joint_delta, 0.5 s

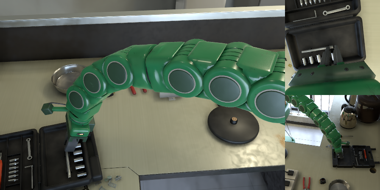R joints -64 25 4 8 13 18 130, 460 803 29, -2 36 -93, 98 18 5, 13. Camera -129 637 759, 73 -6 -68, -8 -100 0

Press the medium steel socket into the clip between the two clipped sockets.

R500500500500500501500504
